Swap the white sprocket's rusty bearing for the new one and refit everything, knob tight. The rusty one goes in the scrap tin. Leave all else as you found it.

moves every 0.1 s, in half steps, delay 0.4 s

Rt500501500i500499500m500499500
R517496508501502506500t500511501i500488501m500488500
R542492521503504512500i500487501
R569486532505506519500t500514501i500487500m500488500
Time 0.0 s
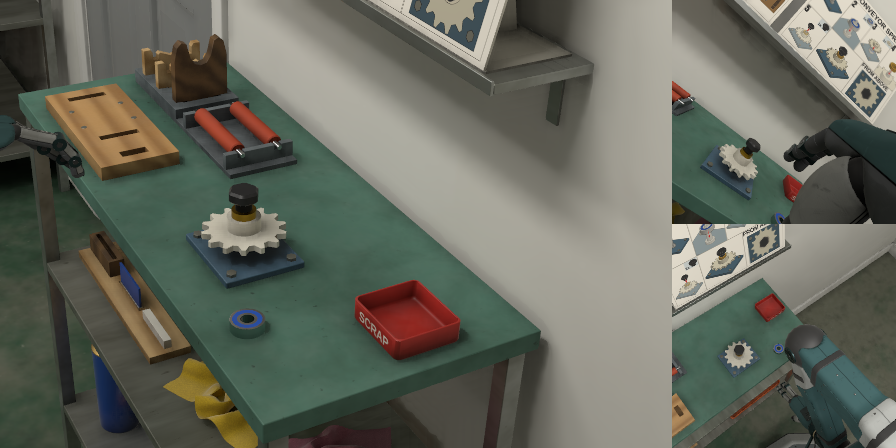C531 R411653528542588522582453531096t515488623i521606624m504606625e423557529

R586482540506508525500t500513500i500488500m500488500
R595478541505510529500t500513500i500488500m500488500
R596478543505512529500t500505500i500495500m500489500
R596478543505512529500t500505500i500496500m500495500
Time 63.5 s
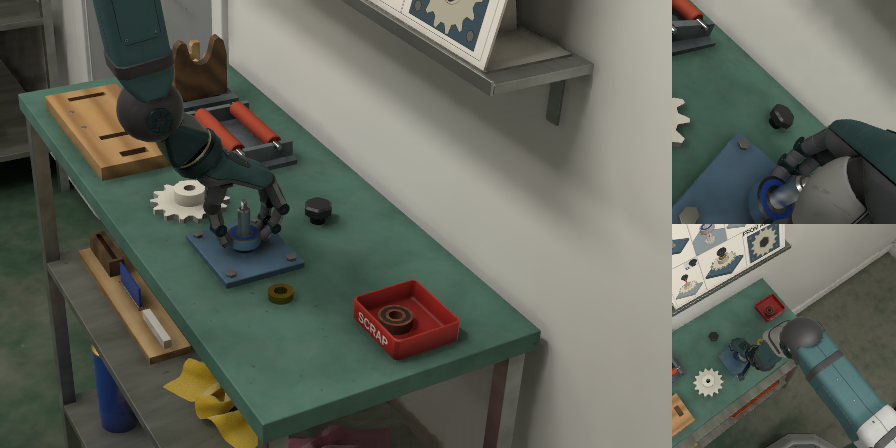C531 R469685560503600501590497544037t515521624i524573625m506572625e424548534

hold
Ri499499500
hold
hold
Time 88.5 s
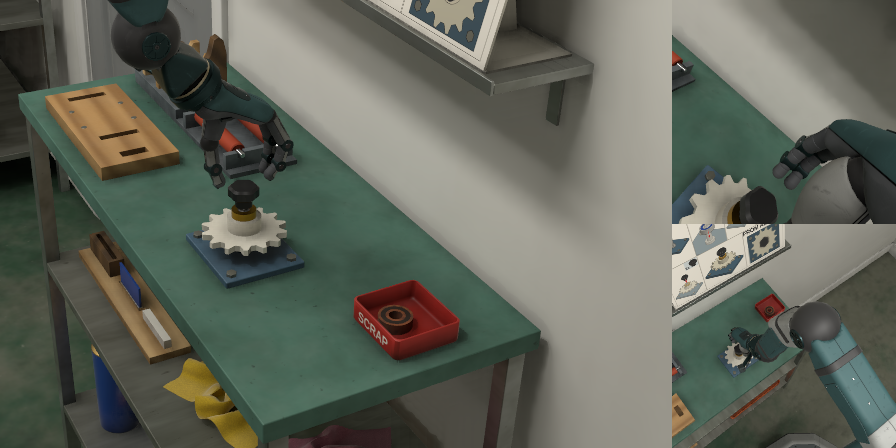C531 R469662560503600501590497544048t515515625i524578625m506578625e421526532

Rt550540486i502541491m500539500
Rt548559468i502553478m499559488
Rt520567456i501541477m498557477
Rt490556460i501524482m498536478
Rt485531478i501511490
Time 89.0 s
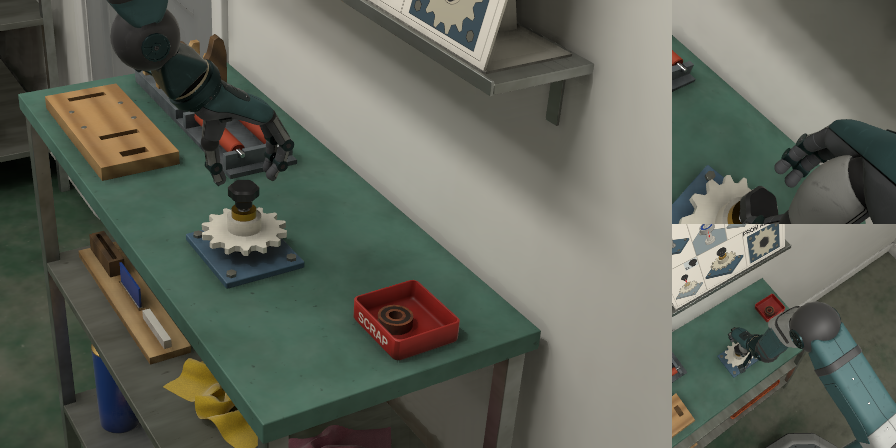C531 R469663560503600501590497544051t544530623i525598624m507593628e421526532

Rt489510494i501503497m499503497
Rt495497506i501494506m500475517
Rt493488514i502484514m500420517
Rt485482517i502479516m501394478
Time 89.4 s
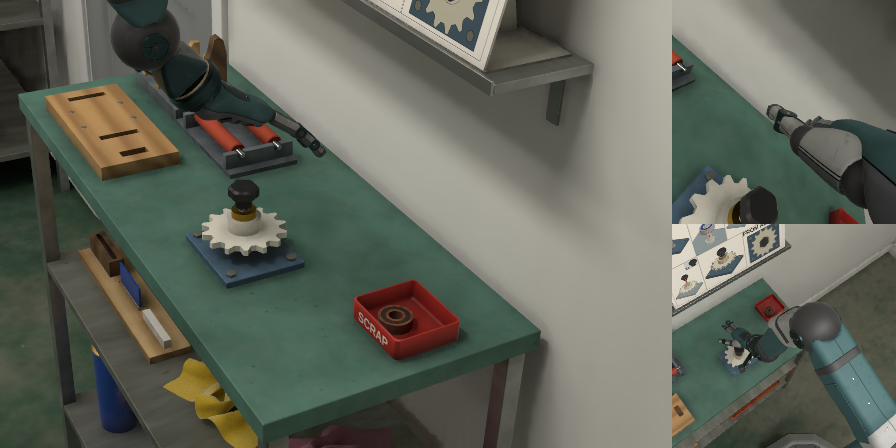C531 R469663560503600502590497544030t561601575i527642600m505650605e421526532

Rt479482512i501478515m501420442
Rt482488506i500484509
Rt489495502i500490505
Rt497497500i500494502m500501493
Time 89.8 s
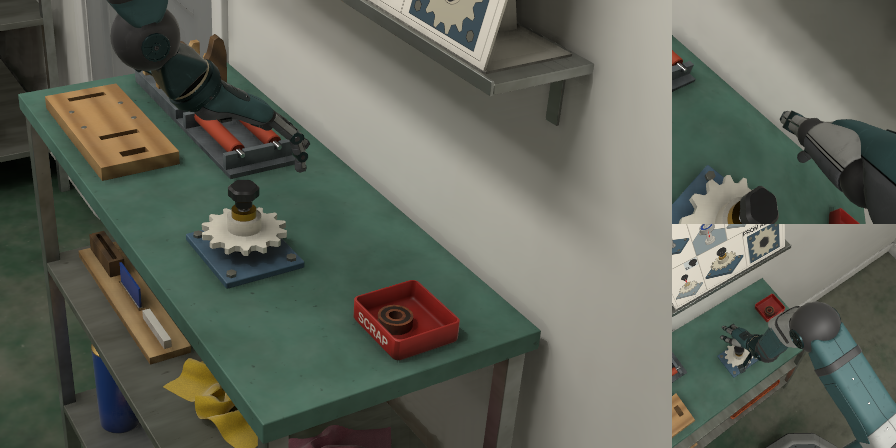C531 R469663560503600502590497544004t554595585i528632609m504597626e421526532

Rt499497501m500500497
R497486500499500502500
R493464499498500503500t500498501
R478460498494498511500t500499500
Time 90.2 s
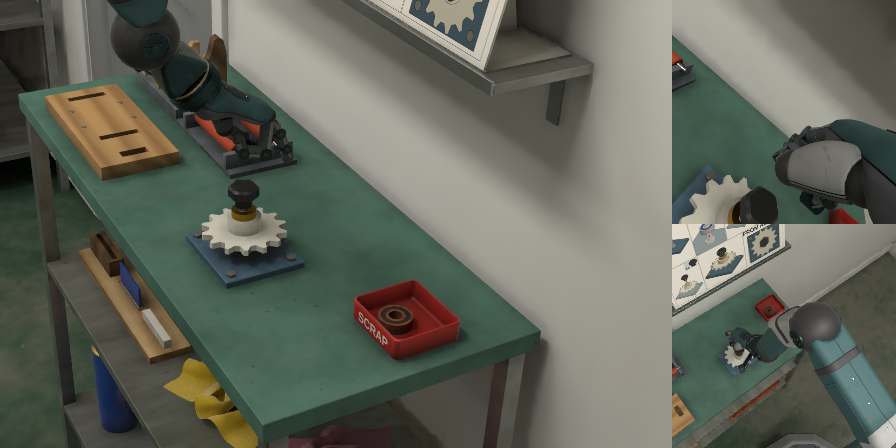C531 R469663560503600502590497544000t533581594i529611621m505540566e421526532

R455484495488496521500
R441508494485496529500
R438520495484496530500
R451528494487496526500
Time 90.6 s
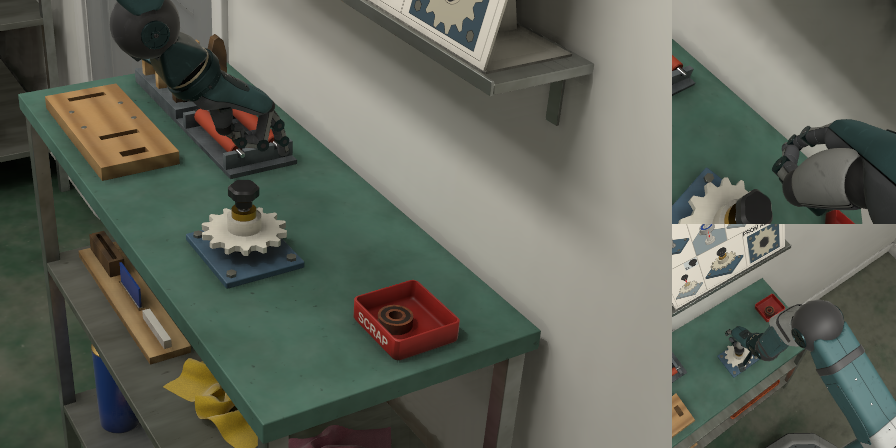C531 R467657559500600500590500544000t533578595i529610621m506540564e419521532

R473540492493498515500
R503538490498502506500
R527520485499506502500
R536504480500508500500
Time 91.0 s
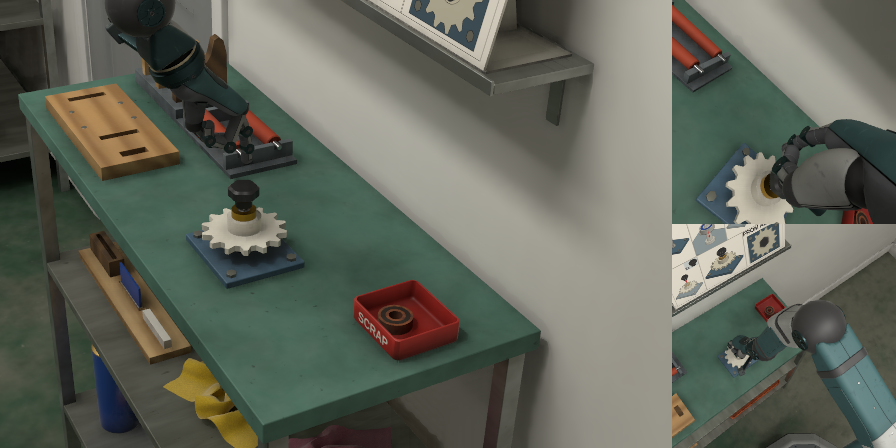C531 R456660558483598491587520546000t533578595i529610621m506540564e417519533

R529500477500508500500
R518500471500508500500
R510500467500508500500
R500500464i496496502
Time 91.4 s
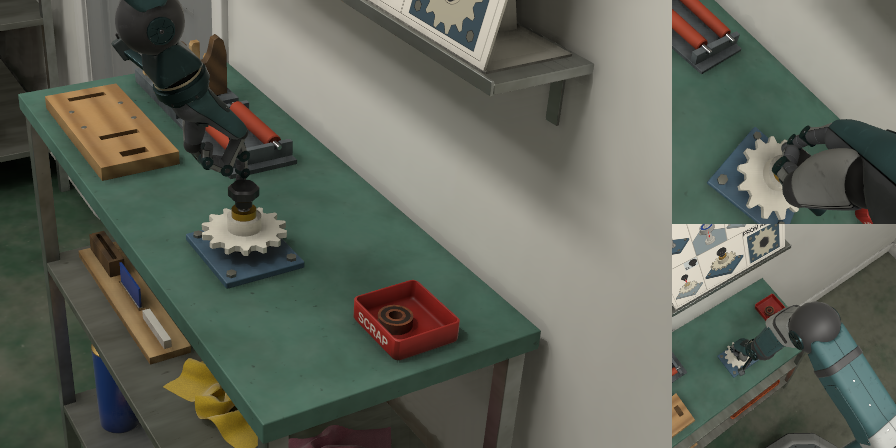C531 R458665555478597489587525543000t533578595i532610621m506540564e420524532

R489498466500506500500i495492504
R478500473i495489505
R470500484
R465500496500496500500i499487505
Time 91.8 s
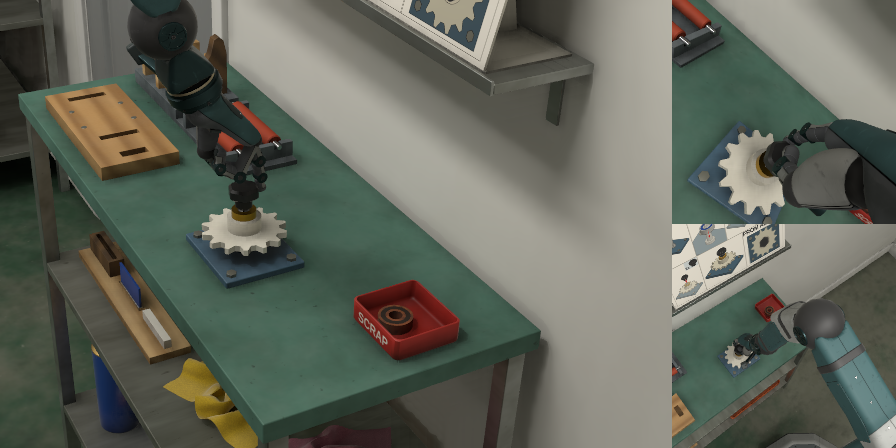C531 R461666551478597490589525539000t533578595i531618618m506540564e421524529

R467500510500494500500i503489504
R471502523500492500500i505493503
R477502535500490500500i507497501
R492500542500490500500i505498501
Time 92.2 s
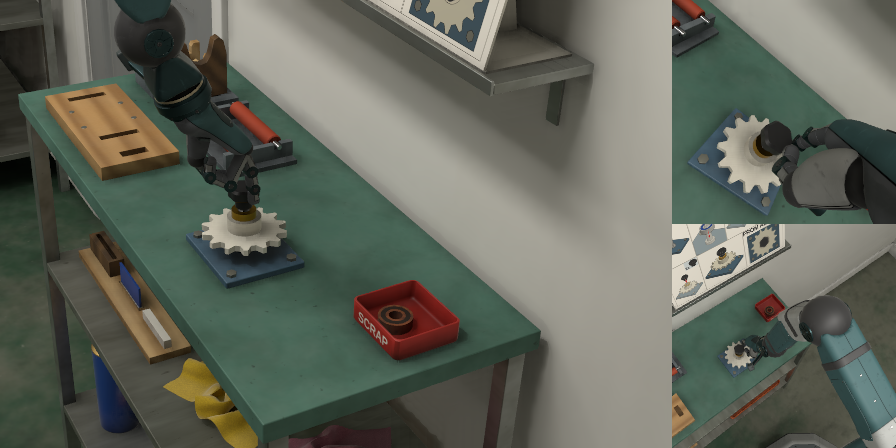C531 R457665547477597491590524537000t533578595i523613620m506540564e422523528

R508498545500490500500i504501500
R522500533i502502499
R533500510500500500500i501503499
R535500492500506500500i500508497
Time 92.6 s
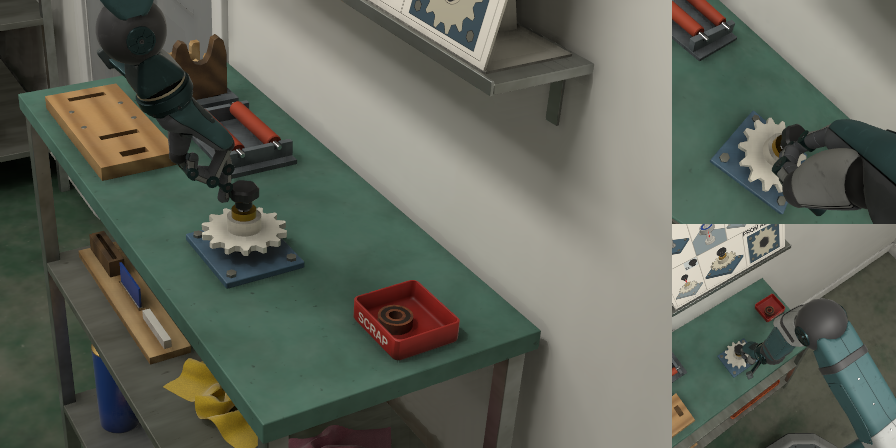C531 R452666551478597490588524541000t533578595i527601624m506540564e420523530

R529498479500508500500i499506498
R521500470500508500500i495506498
R514500463501508498500i493504499
R501500463501508498500i492500501
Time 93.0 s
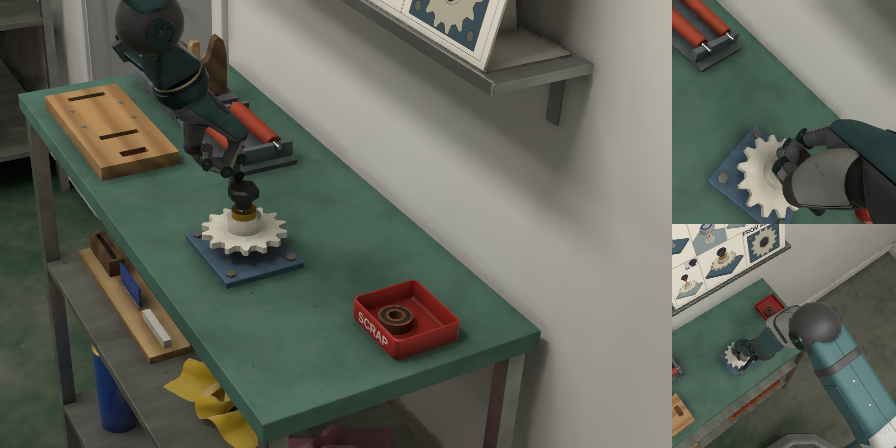C531 R457666556478597489587525543000t533578595i534603624m506540564e420525532

R487498464500508500500i494498501
R478498473i495492504
R471500482500500500500i498492503
R468502495i499491504
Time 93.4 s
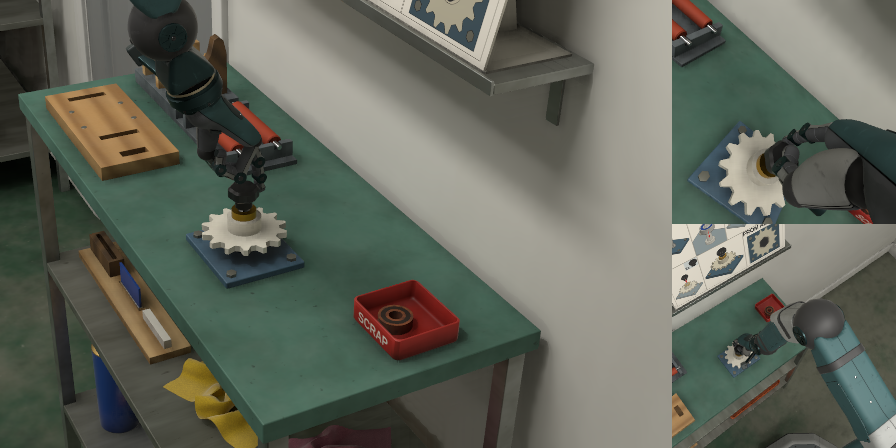C531 R461666551478597490589524540000t533578595i530618618m506540564e422525529

R467502507500494500500i501490504
R470502522499492502500i503491504
R476500534499490502500i506491503
R486502547499488502500i510494502
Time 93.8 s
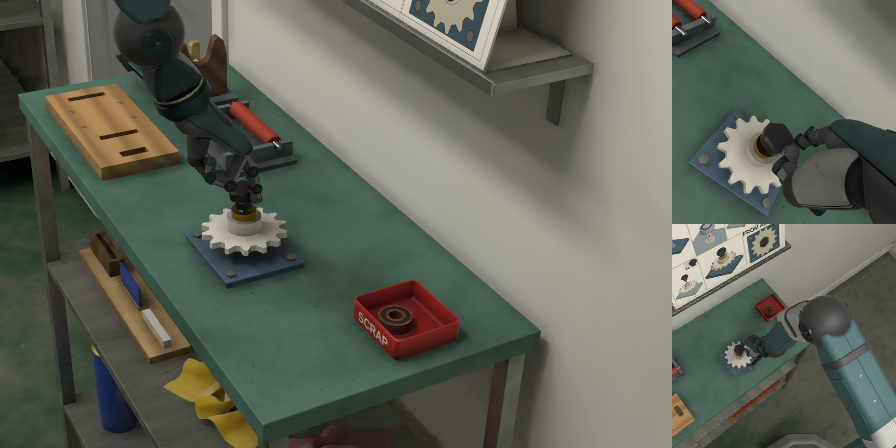C531 R457666547478597491589524538000t533578595i523617618m506540564e422523528

R502502555500488500500i510499501
R522500540i507503499
R536500513500500500500i506505499
R536500490500506500500i503507498
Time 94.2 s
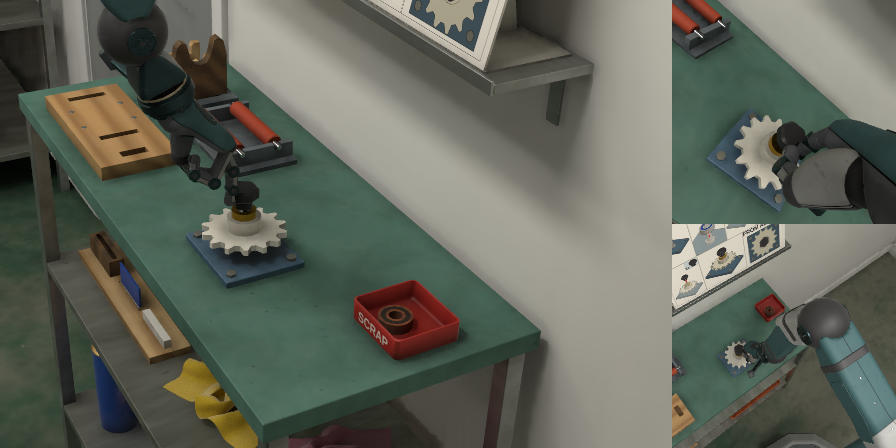C531 R453666549478597490588524541000t533578595i521601624m506540564e421523530

R529500479500508500500i501507498
R521500470500508500500i497506499
R513500464500508500500i495503499
R501500463500508500500i494500501
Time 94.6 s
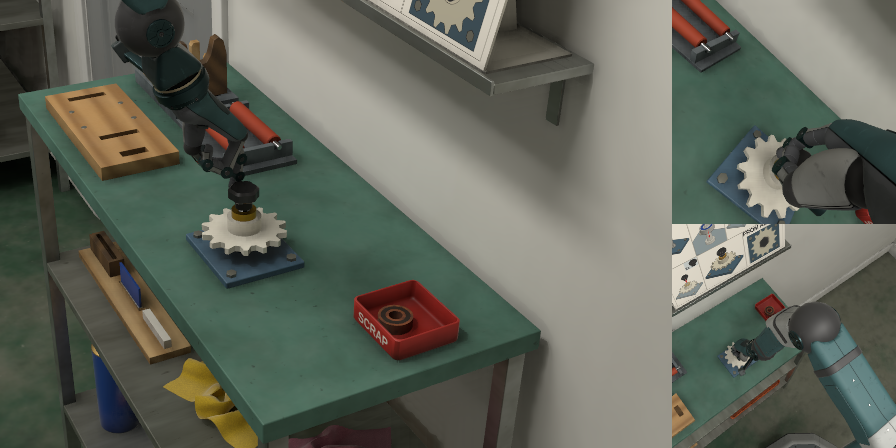C531 R457666556478597489587525543000t533578595i533601624m506540564e420524533

R487500464500506500500i493496502
R477500474i494496502
R468500482i494494503
R465500496500498500500i497491504
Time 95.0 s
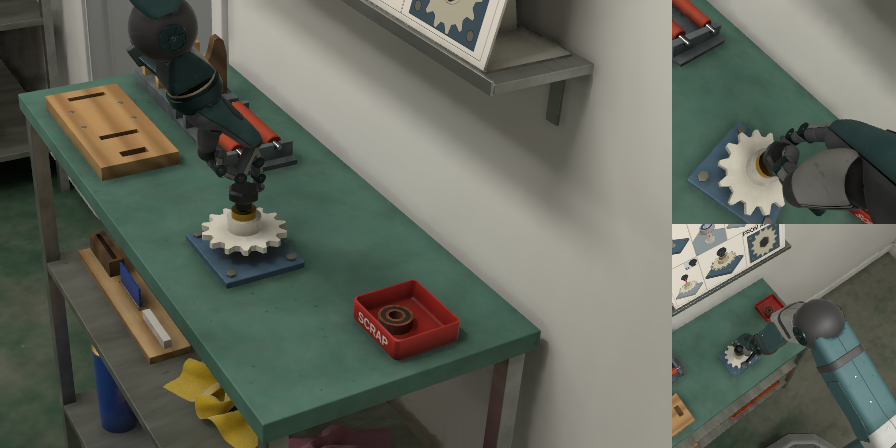C531 R461666552478597490588524540000t533578595i535617618m506540564e421525530

R465500508500494500500i499489505
R468502521499492502500i502488505
R476502534499490502500i506489504
R484502546499488502500i510490504
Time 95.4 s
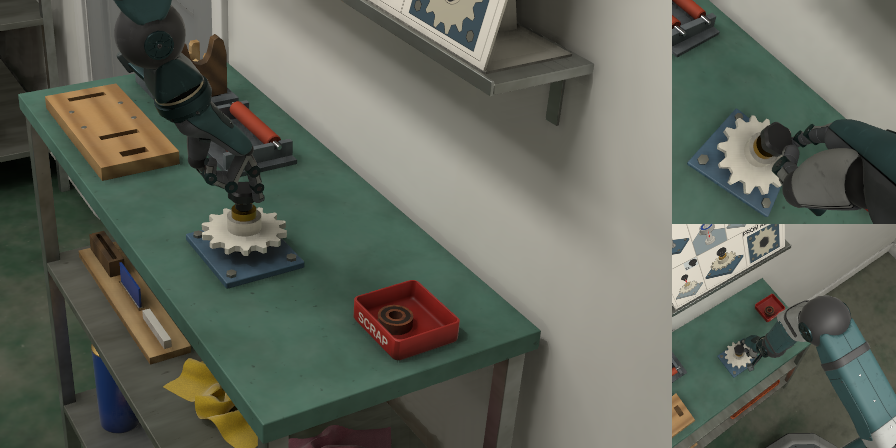C531 R457666547478597491590524538000t533578595i523619617m506540564e422523528

R501502557500488500500i510496502
R521500544i507501500
R536500516500500500500i506504499
R536500490500504500500i504505498
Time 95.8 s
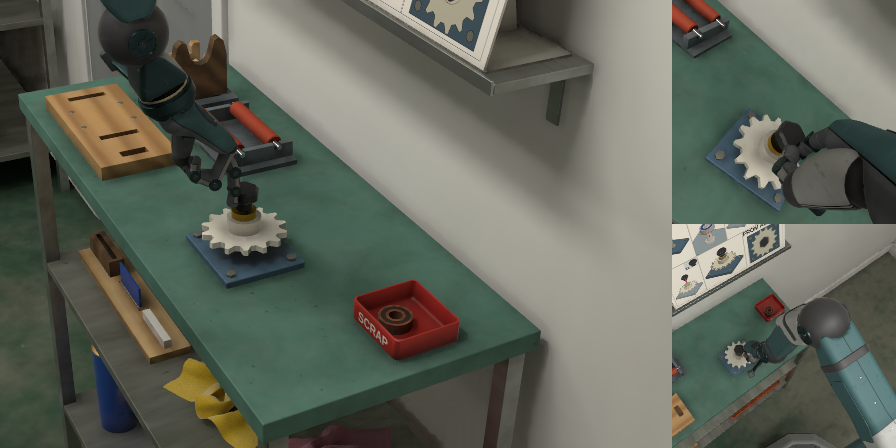C531 R453666549477597490588525540000t533578595i520602623m506540564e421523529

R529500479500506500500i502507498
R521500470500508500500i497506499
R514500463501510498500i494508499
R504500460i492504500
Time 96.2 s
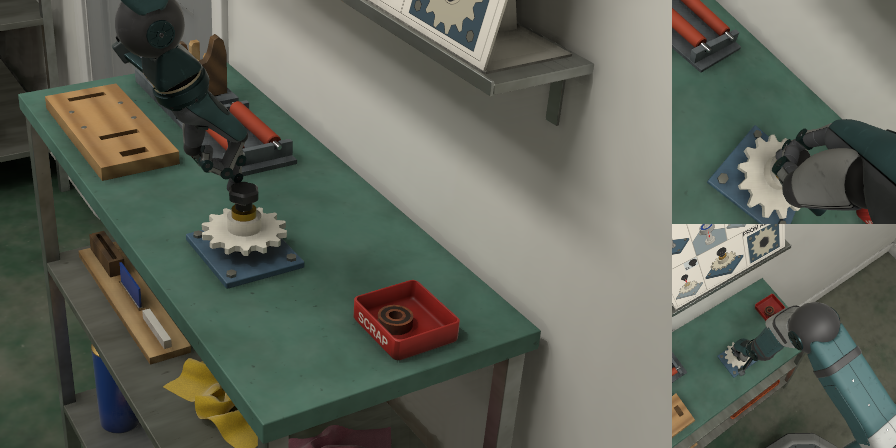C531 R457666556478597489587525543000t533578595i533598625m506540564e420525533

R490500461500506500500i491499501
R478500470i493493503
R469500481i495492504
R465500496499498502500i499491504
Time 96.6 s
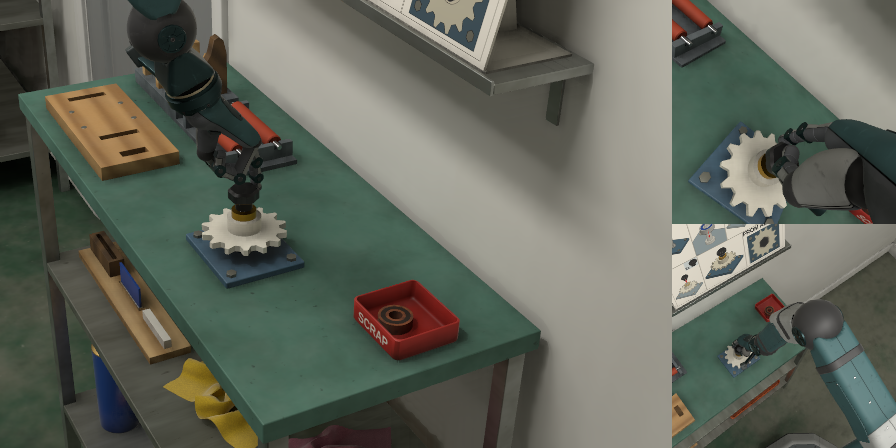C531 R461666551478597490589524540000t533578595i535618618m506540564e422525530

R464500507499494502500i500490504
R467502522500492500500i505490504
R474502536500490500500i508490504
R486502547499488502500i512492504
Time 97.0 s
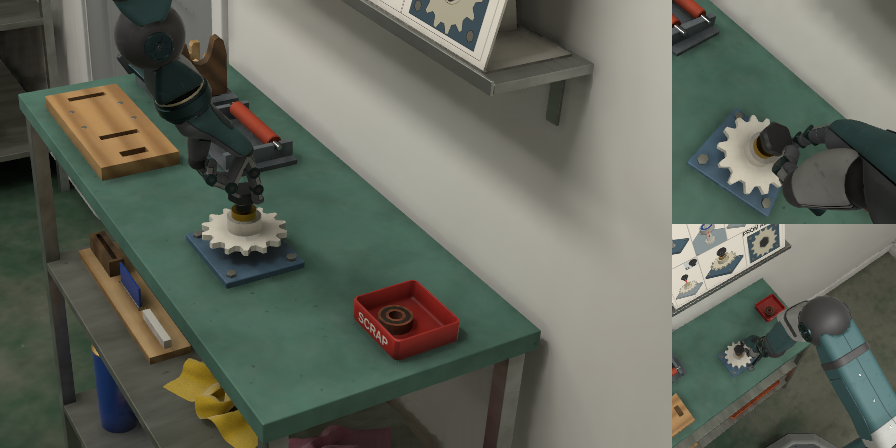C531 R458666547478597491590524538000t533578595i524619617m506540564e422524528

R501502557499488502500i511497501
R519500543i505500500
R533500513500500500500i503502499
R536500490500504500500i500508497
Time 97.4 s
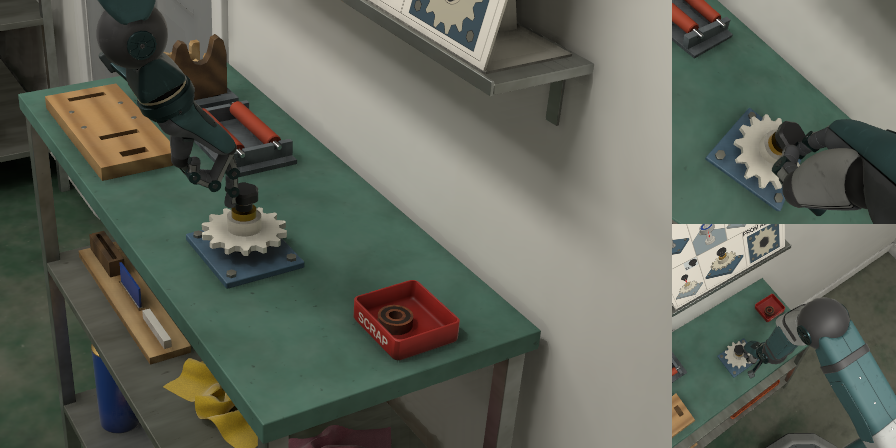C531 R452666551478597490588524541000t533578595i525599625m506540564e420523531

R529500479501506498500i499506498
R522500472501508498500i494507498
R513498464500510500500i492505499
R502498456500510500500
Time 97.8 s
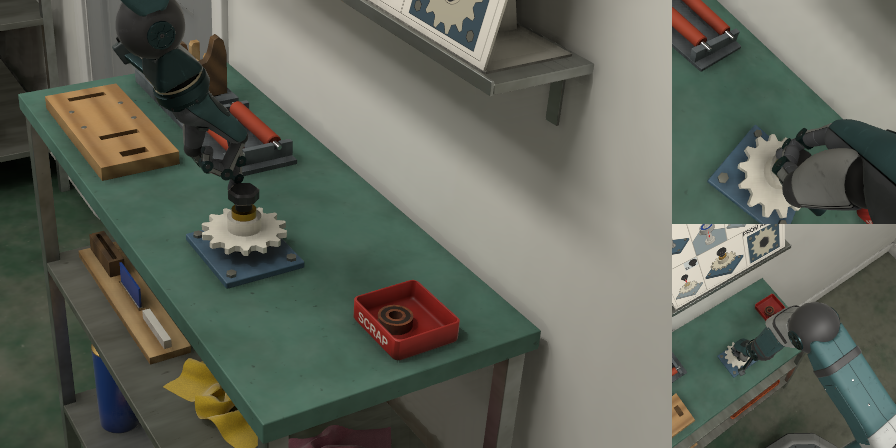C531 R457667555478597489587525543000t533578595i535601624m506540564e420525533

R493500451500510500500
R491500460i495493503
R495500478500504500500i497493503
Ri500497501
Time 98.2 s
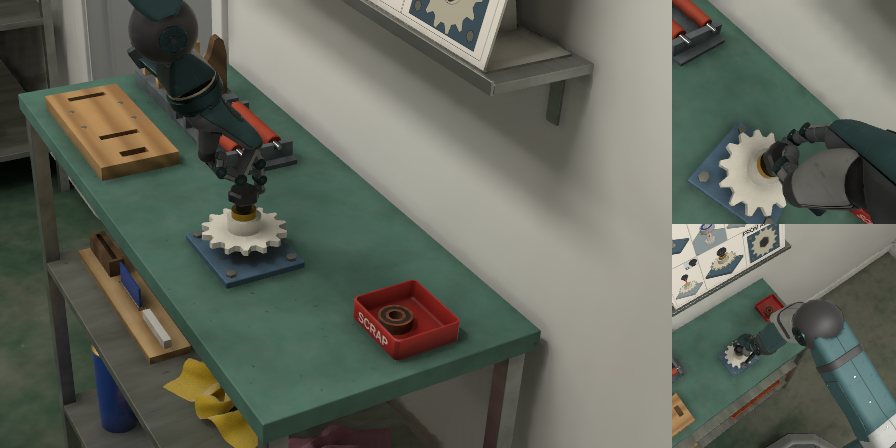C531 R461667550478597490589524539000t533578595i531618618m506540564e422525529

Ri502499501
hold
R505496504501500496500
R514490511504498488500
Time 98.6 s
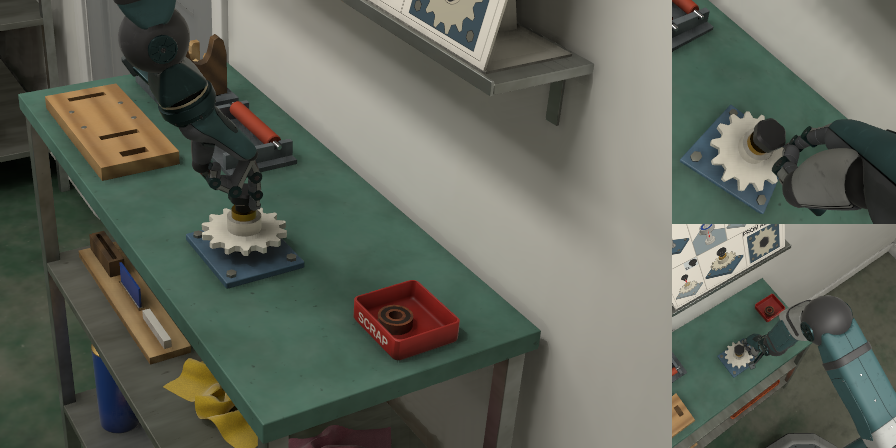C531 R460667545477597491590524536000t533578595i526610621m506540564e423524526

R525486530509496479500i501500500
R530484552511492473500
R530486562512490471500
R527488557511492476500
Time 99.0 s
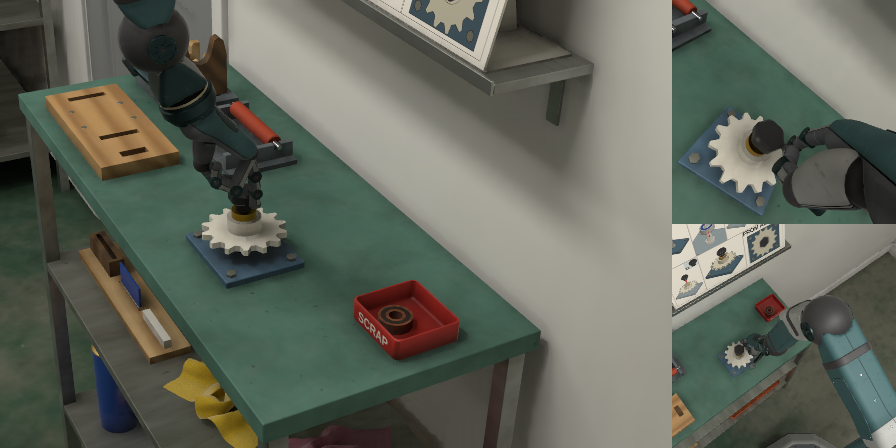C531 R461666546481598492591521537000t533578595i528610622m506540564e422524527

R518492539508494483500
R508496519
hold
hold
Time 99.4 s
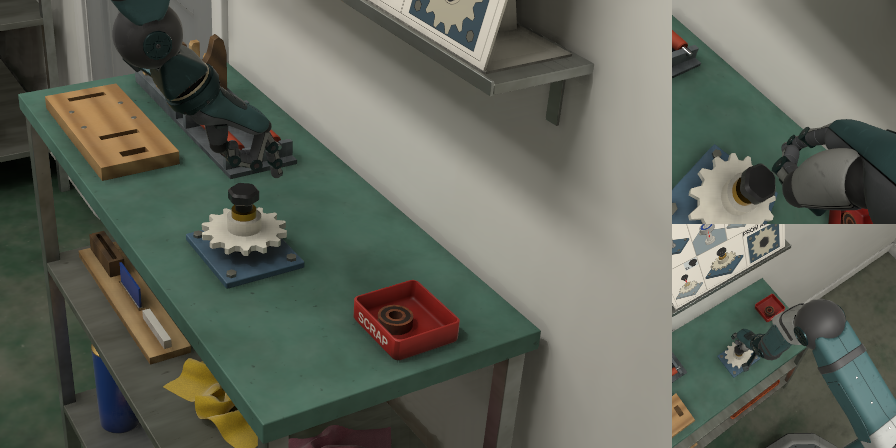C531 R468663557499600499590501543000t533578595i529610622m506540564e421526531

hold
Rt500494508i499499500m500499504
Rt497472524i497498501m500499522
Rt491443531i496497502m500526553
Rt487428522i496496502m501559555
Rt485436507i497497502m501559537
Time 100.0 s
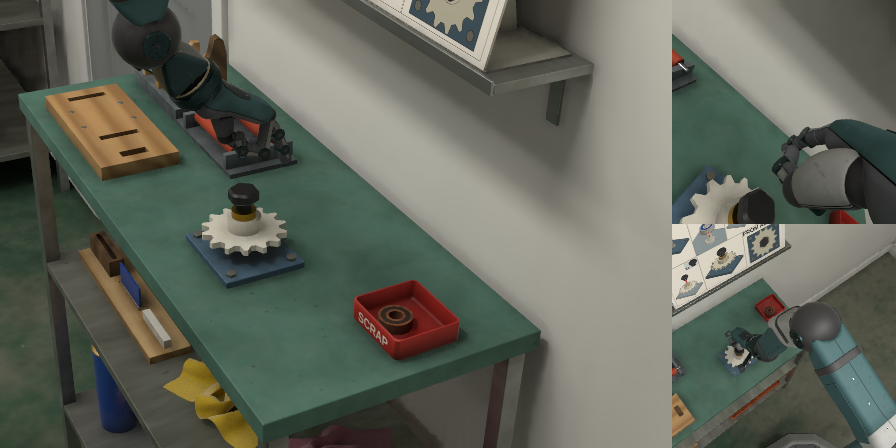C531 R469662560502600501590497544000t533578595i529610622m506540564e421526532

Rt489460497m501540510
Rt494481496m500520500
hold
hold
